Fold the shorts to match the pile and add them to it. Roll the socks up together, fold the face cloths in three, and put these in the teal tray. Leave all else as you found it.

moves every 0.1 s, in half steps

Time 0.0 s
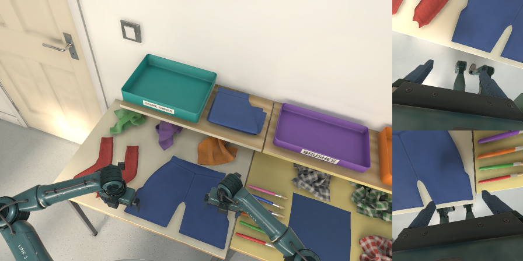C553 R541754346499600500596501473110e591709292 L450746346499600500596501472110e380702322

hold
R500498500 L500498500
R500490500e500490500 L500490500e500490500
R500478500e500478500 L500478500e500478500
R500468500e500466500 L500468500e500466500
R500460500e500460500 L500460500e500460500
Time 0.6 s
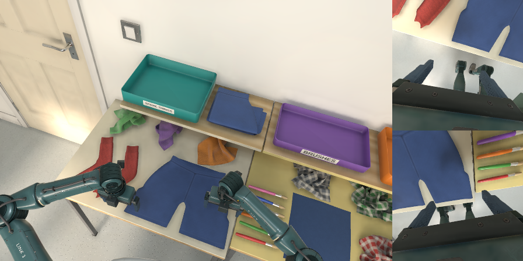C553 R541750346499600500596501473110e591705292 L450742346499600500596501472110e380698322

R500452500e500456500 L500452500e500456500
R500446500e498452500 L500446500e500454500
R500450500e498454500 L500452500e500456500
R500458500e500458500 L500458500e500460500
R500460500e500460500 L500460500e500460500
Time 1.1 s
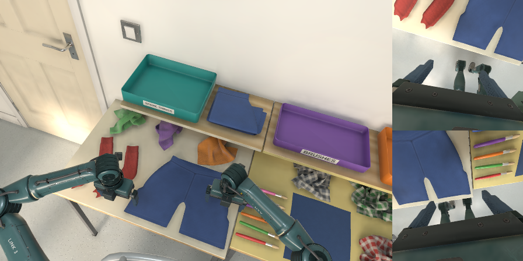C553 R541737347499600500596501473110e591693292 L450729346499600500596501472110e380686322

R500462500e500460500 L500460500e500460500
R500462500e500462500 L500462500e500460500
R500460500e500460500 L500460500e500460500
R500460500e500460500 L500460500e500460500
R500462500e500460500 L500462500e500460500
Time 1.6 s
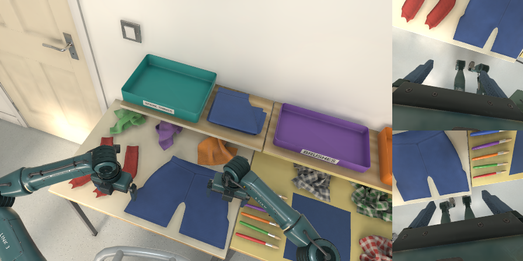C553 R541726347499600500596501473110e591682292 L450718346499600500596501472110e380675322

R500460500e500460500 L500460500e500460500
R500460500e500460500 L500460500e500460500
R500458500e500460500 L500458500e500460500
R500462500e500462500 L500462500e500460500
R500462500e500462500 L500462500e500460500
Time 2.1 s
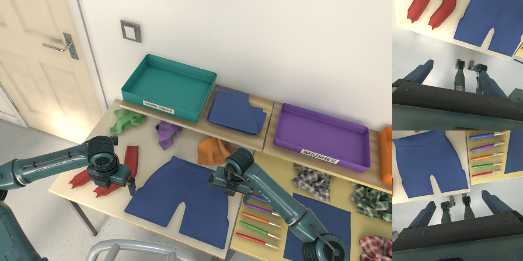C553 R541716347499600500596501473110e590672292 L450708346499600500596501472110e380665322

R500462500e500460500 L500462500e500460500
R500460500e500460500 L500460500e500460500
R500462500e500460500 L500462500e500460500
R500460500e500460500 L500460500e500460500
R500462500e500460500 L500460500e500462500
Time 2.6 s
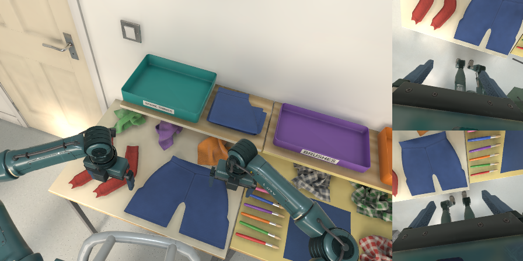C553 R541705347499600500596501473110e590661292 L450697346499600500596501472110e380654322

R500464500e500464500 L500464500e500464500
R500474500e502468500 L500474500e498466500
R500484500e502478500 L500484500e498476500
hold
hold
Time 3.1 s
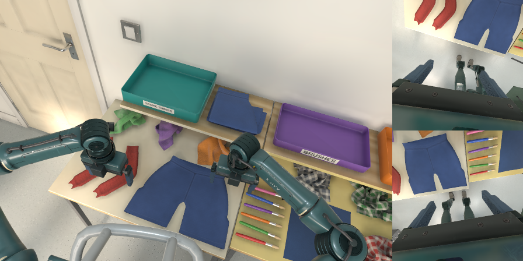C553 R541700346499600500596501473110e591654292 L450691346499600500596501472110e380647322

hold
hold
hold
E496500
E477500
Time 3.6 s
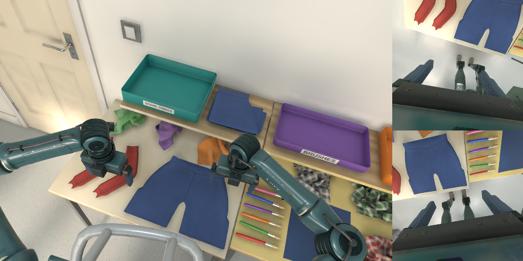C553 R541700347499600500596501473110e591654292 L450691346499600500596501472110e380647322

E446499
E412498
E387498
E376498
E383498
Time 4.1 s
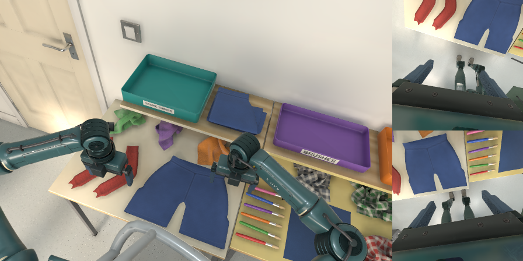C553 R541700347499600500596501473110e591654292 L450691346499600500596501472110e380647322

E406498
E441499
hold
hold
hold
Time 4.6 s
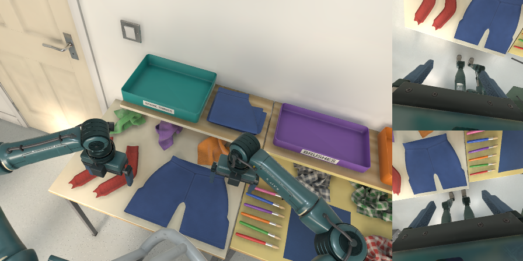C553 R541700347499600500596501473110e591654292 L450691346499600500596501472110e380647322

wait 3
E503500
E519502
E548507
E582512
E609516
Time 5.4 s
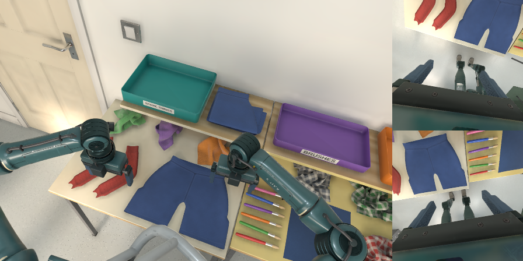C553 R541700346499600500596501473110e591654292 L450691346499600500596501472110e380647322

E622517
E617516
E594513
E559508
hold
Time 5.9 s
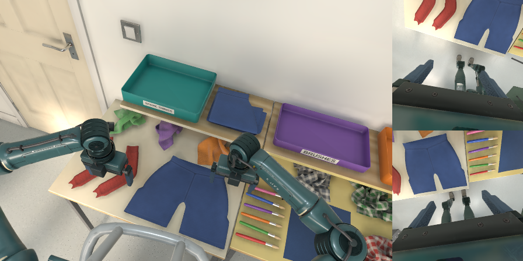C553 R541700347499600500596501473110e591654292 L450691346499600500596501472110e380647322

hold
hold
hold
hold
hold
R504492516504500500500
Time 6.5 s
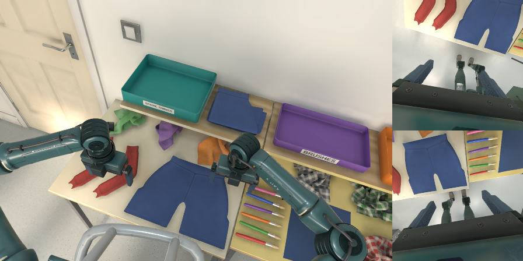C553 R541699347499600500596501473110e591654292 L450691346499600500596501472110e380647322

R508484533510500497500
R510478549516500496500
R514474561519500494500
R517466570521500493500
R518462578523500493500
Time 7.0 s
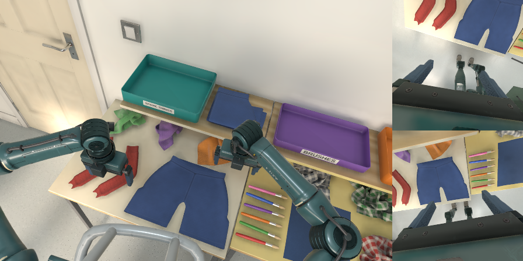C553 R545692362504599516596500473110e587651294 L450691346499600500596501472110e380647322

R518462582525500493500
R518462582527500493500
R518462582527500493500
R518462580525500493500
R517464574523500493500
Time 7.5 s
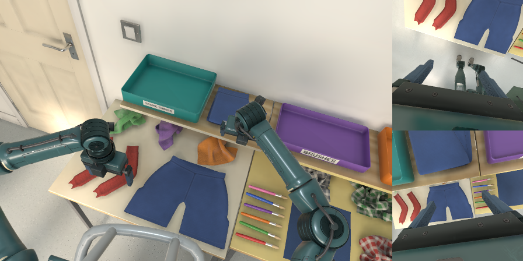C553 R550682384510592537596500473110e579647299 L450691346499600500596501472110e380647322

R514466567521500493500
R513474555518500496500
R509480541514500496500
R505490524
R501496508504500500500
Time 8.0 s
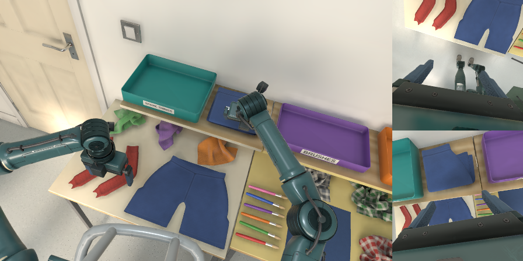C553 R552677395513587548596500473110e573645302 L450691346499600500596501472110e380647322

hold
hold
R498508484498500500500 L505506509502500500500
R496516468496500500494 L510510517504500500494
R494524452494500501500 L515516524506500497500
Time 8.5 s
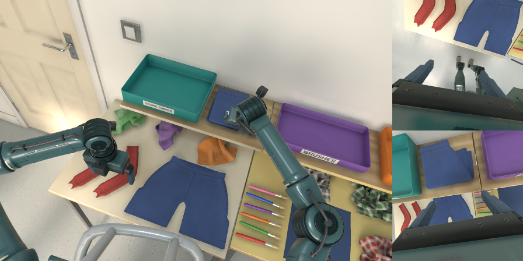C553 R552679390513588547596500473104e576646300 L451692349500600502596501472104e381647323

R493528440492500503491 L520520532508500497491
R491532429490500503500 L523524537508500497500
R490536423490500503495 L525524541510500497495
R490538419488500503500 L527524543510500497500
R490538419488500503495 L527524543510500497495
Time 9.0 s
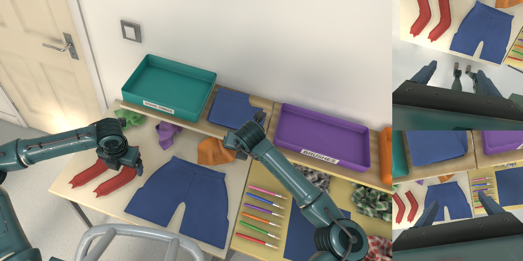C553 R549688371511591539596500473090e588649293 L458699359502600510596500472091e386649327

R488538421488500503500 L525526541512500497500
R488538419488500501495 L525526541512500497495e520502514
R488538419488500503500 L526526543510498497500
R490538419488500503495 L526524543510498497496
R488538419488500503500 L527526541510500497500
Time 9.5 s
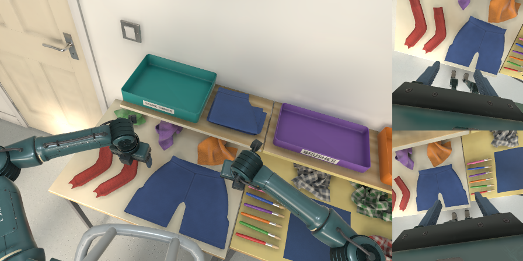C553 R546698349508595530596500473079e597653285 L465706370505598519596500473081e392651331

R484538421488500503494 L529524541512500497495
R473540425488500503500 L532526534512500497500
R463540432490500501495 L538526528510500497495
R454540439492500501500e491510511 L543526519508500499500
R446540442494500503495e482506518 L548524510506500499496
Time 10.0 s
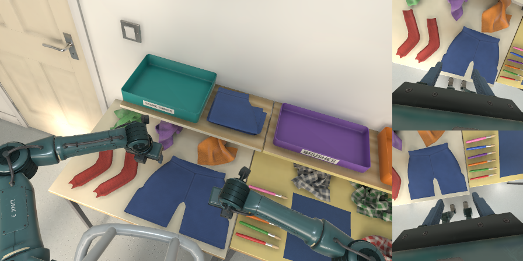C553 R536708330507597523596500473064e599657283 L475713377507596526596500473067e400654335

R443540445494500503500e477514525 L549522504504500498500
R443540445494500501494e473516529 L549522502504500498496
R441540447494500501500 L548522500504500500500
R439540449494500503497 L548522500504500500496e542502513
R433534462494500503500 L548520500506500497500
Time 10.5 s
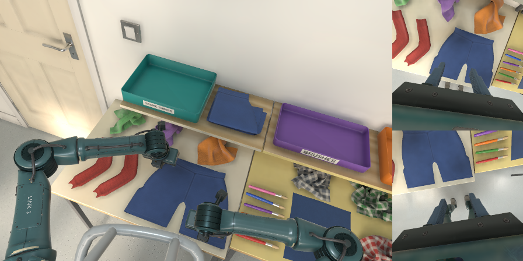C553 R521719316505598518596500472054e592661291 L488719377508595530596500473059e411656339

R425530477 L550520500506500497496
R417524494496500500500 L548524500504500500500
R414520505496500502495 L548522500504500500496
R415518511 L548522500504500500500
R417516510 L548522500504500498497
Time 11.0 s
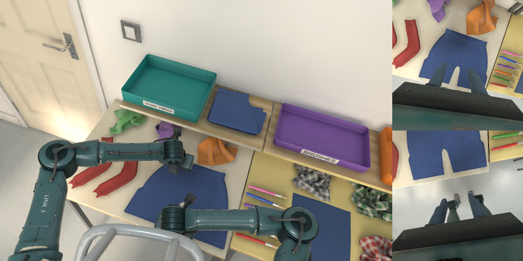C553 R499725316504599515596500472049e573665304 L501725377509594533596500473048e423659342

R423516510498498500500 L546520500504500498500
R429514509 L540516501504500500500
R444510507498500502500 L532514500504500500500
R458508505500500502497 L524512499
R476504503
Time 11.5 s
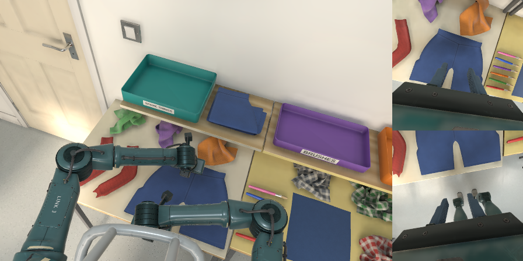C553 R483728319504599514596500473046e556668309 L510729377510593536596500473048e432662342

L504500500
hold
hold
L500500502
hold
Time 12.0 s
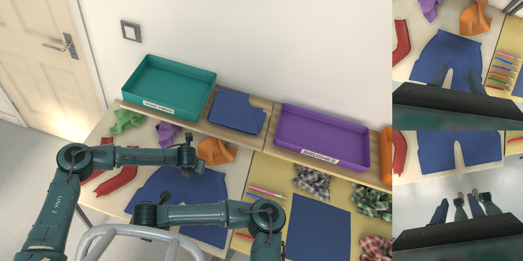C553 R483728319504599514596500473046e555668309 L510728377510593536596500473048e432663342

hold
hold
R500504500 L500504498
R500512500e500514500 L500512498e502504500
R500524500e500526500 L500524500e502516500
R500534500e500536500 L500534502e500532500
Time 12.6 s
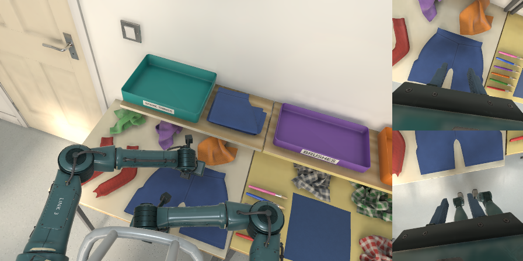C553 R483732319504599514596500473046e555671309 L510732377510593536596500473048e433664342

R500544500e500542500 L500544500e500544500
R500554500e500550500 L500556500e500552500
R500556500e500552500 L500556500e500552500
R500548502e500548500 L500548500e500548500
R500546500e500546500 L500546500e500546500
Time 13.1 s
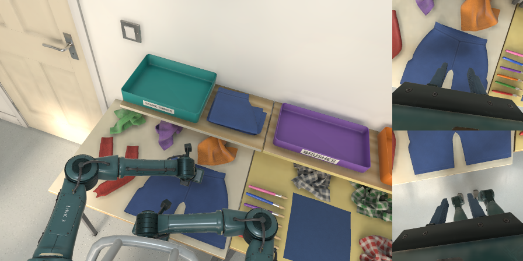C553 R483745319504599514596500473046e555683309 L510746377510593536596500473048e433677342

R500546500e500544500 L500544500e500546500
R500544500e500544500 L500544500e500544500
R500542500e500542500 L500542500e500542500
R500542500e500542500 L500542500e500542500
R500542500e500542500 L500540500e500542500
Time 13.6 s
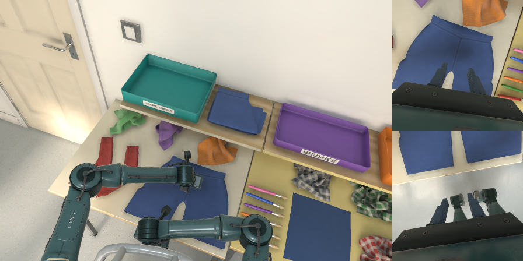C553 R483757319504599514596500473046e555695309 L510758377510593536596500473048e433689342

R500542500e500542500 L500542500e500542500
R500540500e500542500 L500542500e500542500
R500540500e500542500 L500542500e500542500
R500542500e500542500 L500540500e500540500
R500538500e500538500 L500536500e500538500
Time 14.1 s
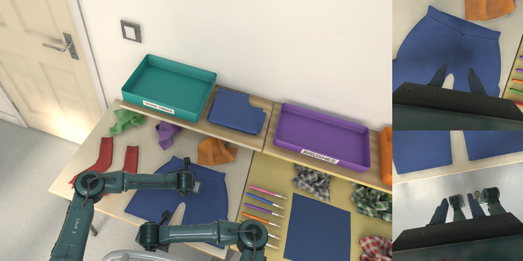C553 R483768319504599514596500473046e555706309 L510769377510593536596500473048e433700342

R500526500e500532500 L500526500e500530498
R500512500 L500514500e500518500
hold
hold
hold
